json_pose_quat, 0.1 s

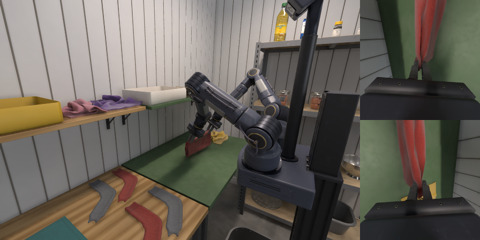R 514 -263 142, 46 -4 -89, 88 -8 46, 12. L 534 -29 140, 46 -4 -89, -88 8 -46, 9. Base. Camera -39 904 585, 56 -79 -27, -82 -58 1
{"right": {"position": [0.514, -0.263, 0.142], "rotation": [0.177, 0.715, 0.656, 0.161], "gripper": 0.012}, "left": {"position": [0.534, -0.029, 0.140], "rotation": [0.161, -0.657, 0.715, -0.174], "gripper": 0.009}, "base": [0.000, 0.000, 0.000]}

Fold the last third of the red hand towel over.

{"right": {"rotation": [0.178, 0.715, 0.656, 0.161], "gripper": 0.007}, "left": {"position": [0.535, -0.029, 0.140], "rotation": [0.163, -0.657, 0.715, -0.175], "gripper": 0.005}}
